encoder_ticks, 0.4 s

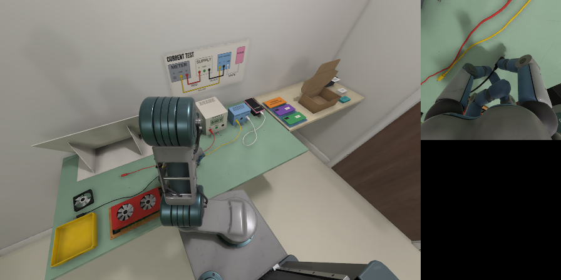R joints -57 85 11 135 -5 35 155, 397 35 53, 0 8 -100, -100 2 0, 0, tips 0 -10 158, 32 0 157, 0 6 155, 24 0 99. Torso joints 590. Base. Head -28 51. Camera 7 128 736, 55 -29 -78, -46 -89 0
1402,3017,2176,3585,1990,2452,3817,0,0,-10,158,32,0,157,0,6,155,24,0,99,590,0,0,2048,1734,2633

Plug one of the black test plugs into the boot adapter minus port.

1404,3017,2190,3588,1991,2436,3814,0,0,-9,157,31,0,158,0,5,155,24,0,99,590,0,0,2048,1735,2633
